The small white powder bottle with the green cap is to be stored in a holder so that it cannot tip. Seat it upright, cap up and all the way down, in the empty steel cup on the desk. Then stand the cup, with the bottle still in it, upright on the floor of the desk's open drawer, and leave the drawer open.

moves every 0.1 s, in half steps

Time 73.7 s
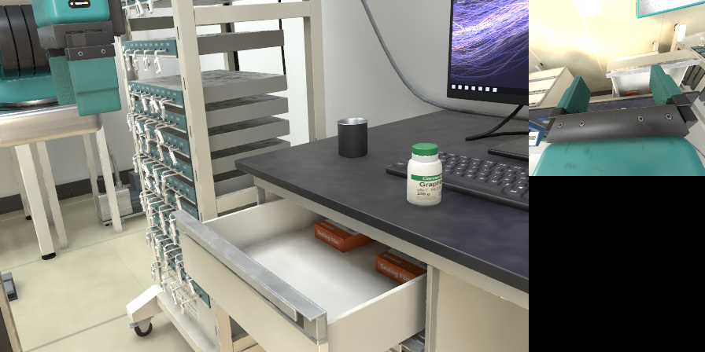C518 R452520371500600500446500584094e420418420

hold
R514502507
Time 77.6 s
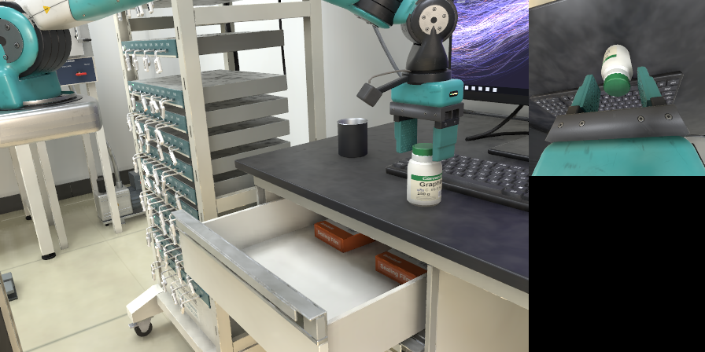C518 R557556427500600500446500584060e487473434

R500500500500500500468
hold
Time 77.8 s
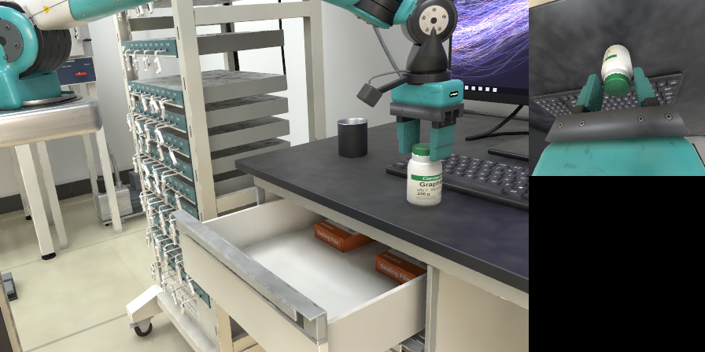C518 R557556427500600500446500584043e487473434

hold
hold
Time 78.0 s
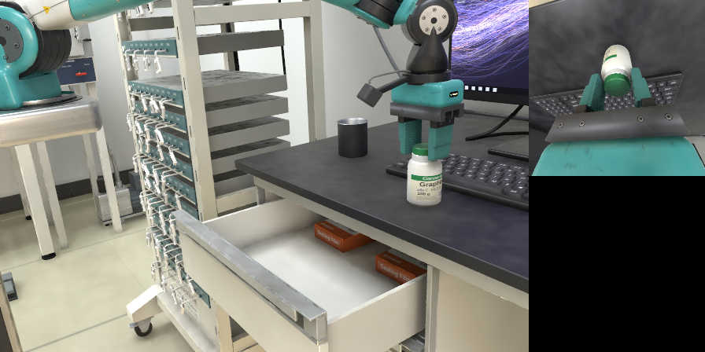C518 R557556427500600500446500584043e487473434

hold
hold
R499476504
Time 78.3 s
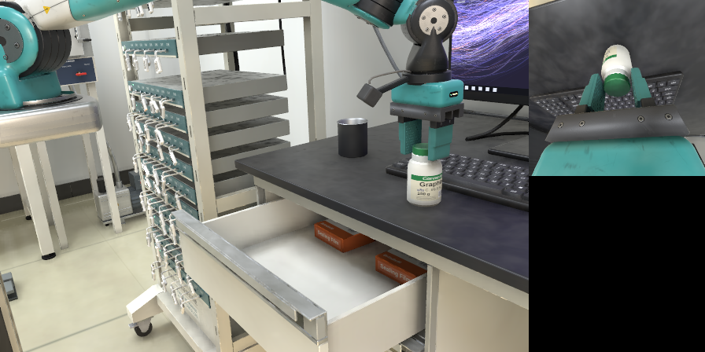C518 R557556427500600500446500584043e487473434

R497452513
R493430536
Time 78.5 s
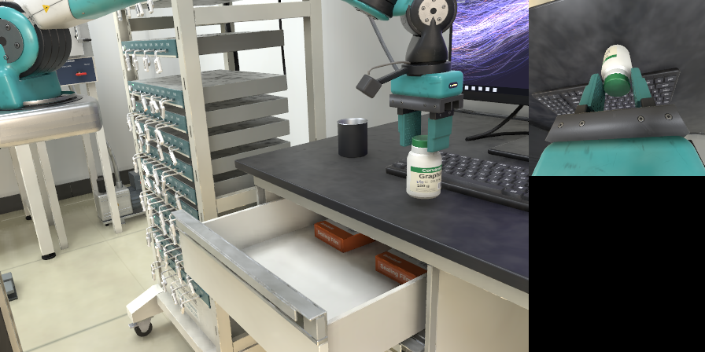C518 R557551428500600500446500584043e486470435

R488426558
R483426575
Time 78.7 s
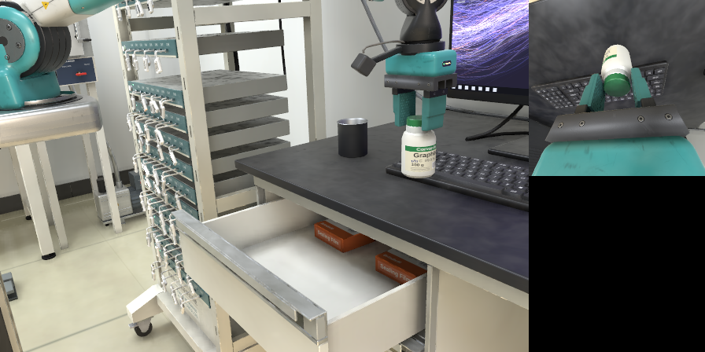C518 R556546432500600500446500584043e484464438

R481438584
R481454594
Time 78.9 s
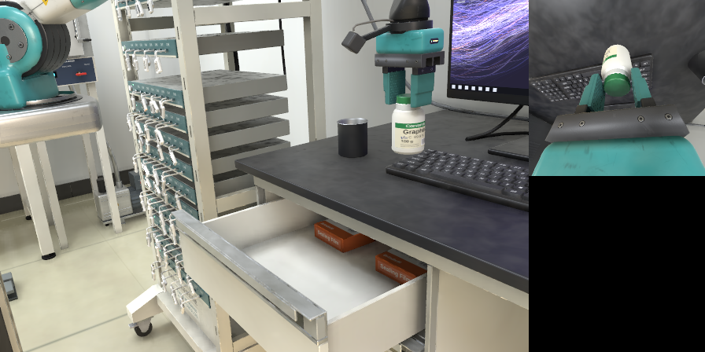C518 R554537443500600499446501584043e481459443

R480466598
R479480603
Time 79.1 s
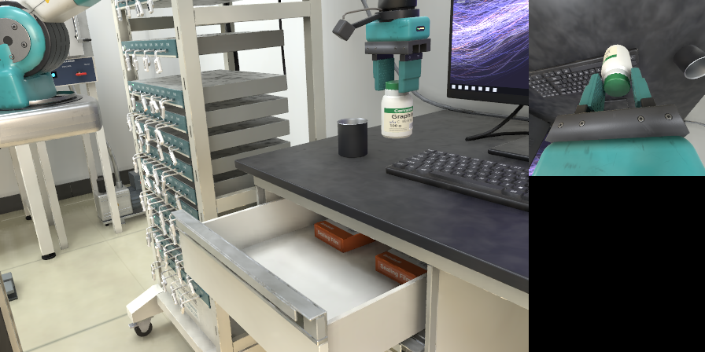C518 R552533453500600499447501584043e479455448

R479490601
R479498605
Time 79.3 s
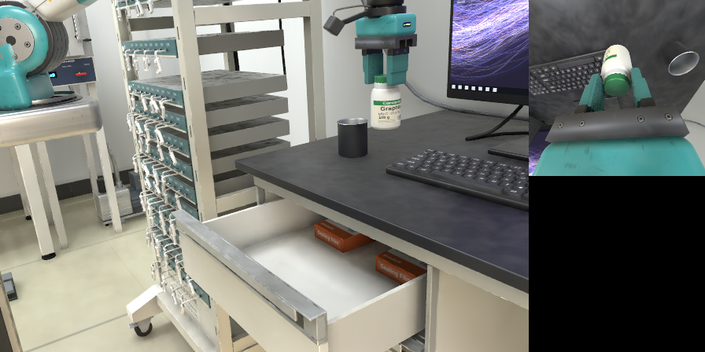C518 R550532464500600499447501585043e477454453

R478500607
R477502603
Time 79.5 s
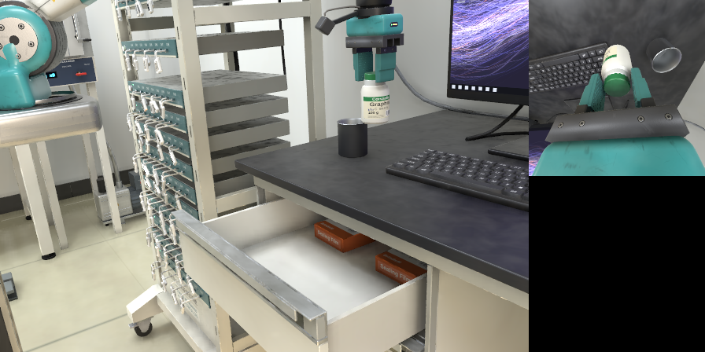C518 R547532475500600499447501584043e476454459

R477502605
R480502598
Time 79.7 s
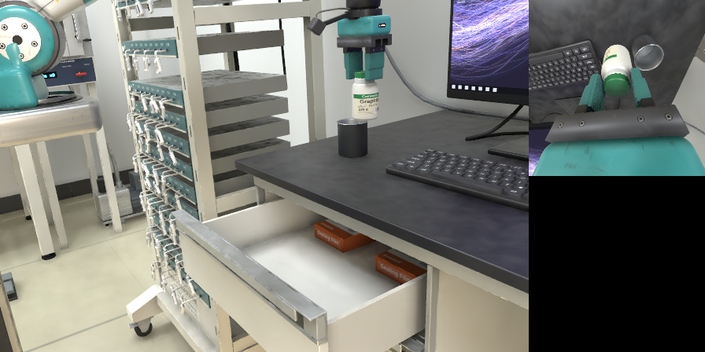C518 R545532486500600499447501585043e475455465

R482502588
R486500566
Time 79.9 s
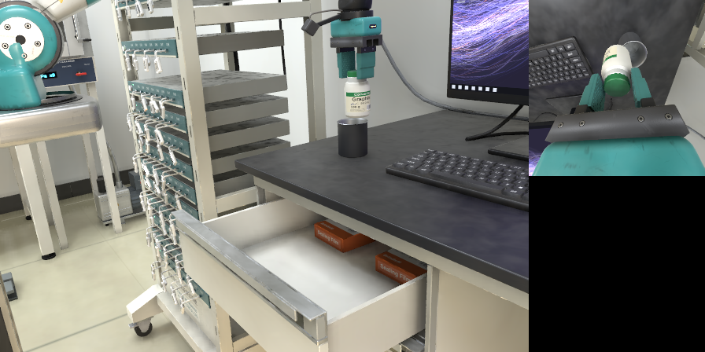C518 R543533496500600499447501585043e474456470

R492500547
R496500521
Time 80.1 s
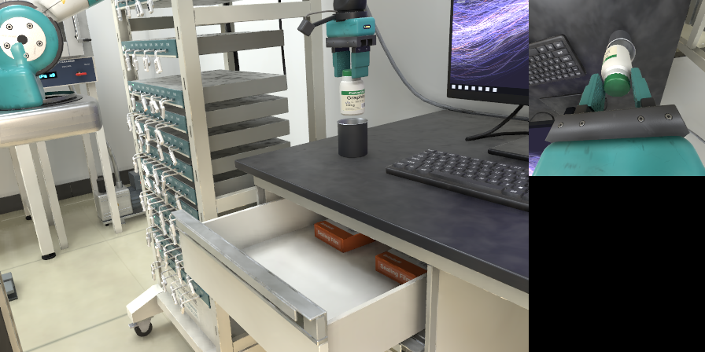C518 R542533501500600499447500584043e474457472

hold
hold
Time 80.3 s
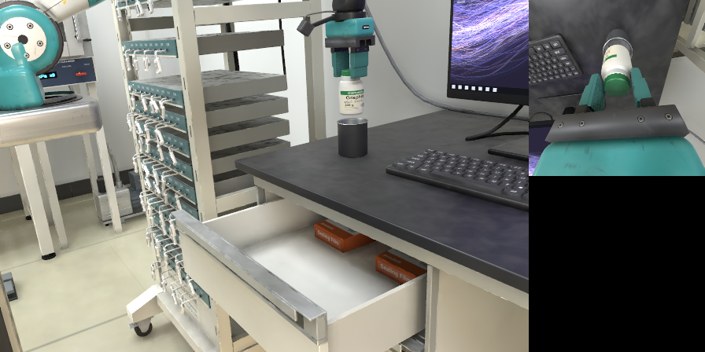C518 R542533502500600500446500584043e474457473

R502506502
R503518503
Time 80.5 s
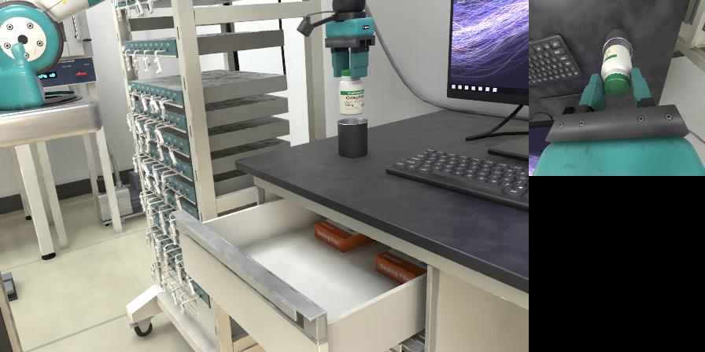C518 R542533502500600500446500584043e474458473

R503538503
R500554500
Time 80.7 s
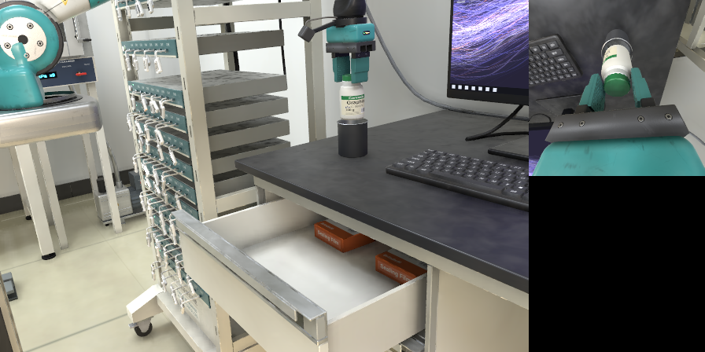C518 R542537503500600500446500584043e475460474

R500568498
R500574500
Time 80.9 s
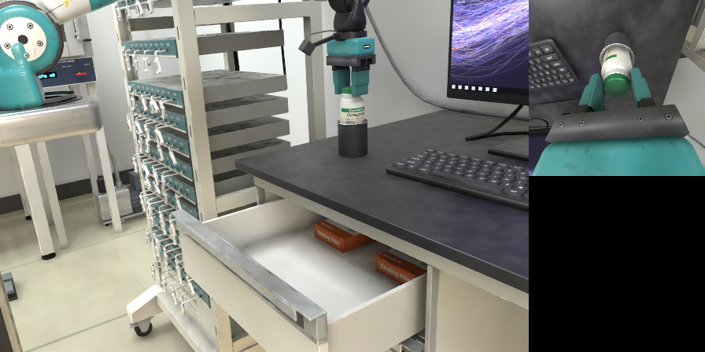C518 R542544502500600500446500584043e477463474

R500562500
R500544500
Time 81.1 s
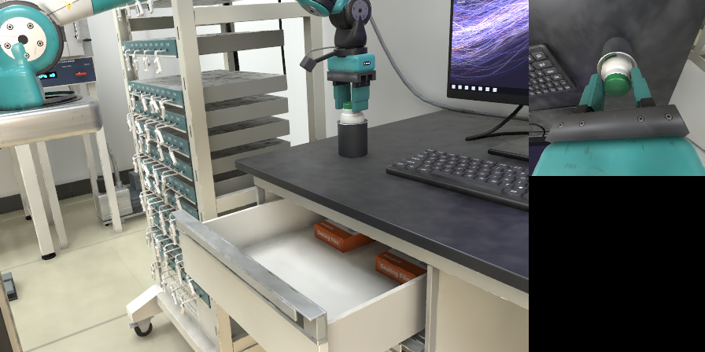C518 R542552502500600500446500584043e478467475

R500524500
R500516500502500500540
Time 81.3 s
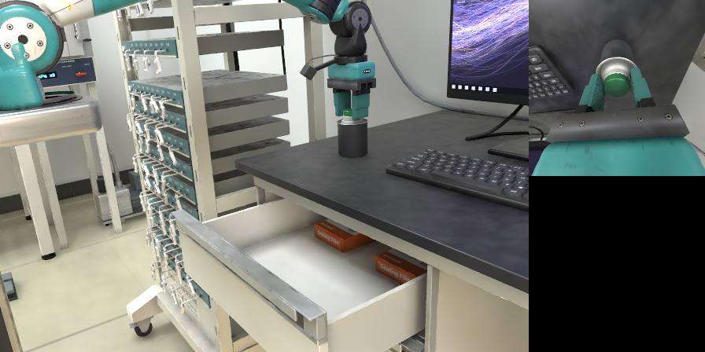C518 R542555502500600500446500584043e479468475

R498506500502500500540
R500502500500500500535
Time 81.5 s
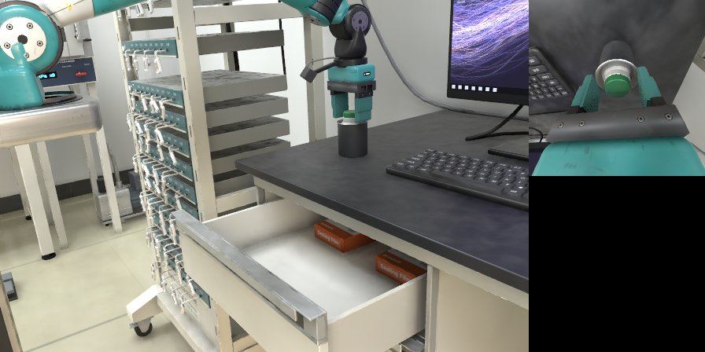C518 R542556502500600500447500585070e479468475

hold
hold
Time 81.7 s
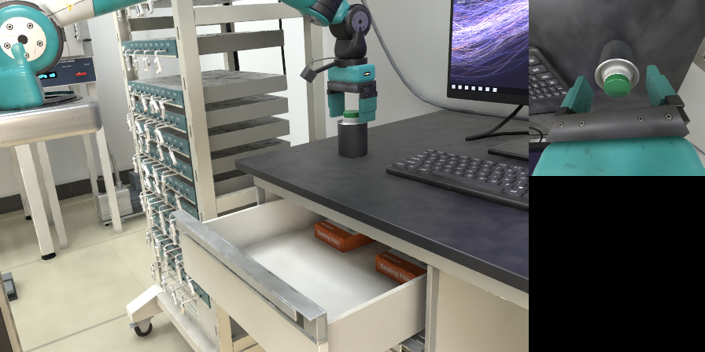C518 R542556503500600500446500584084e479469475

hold
R500520500
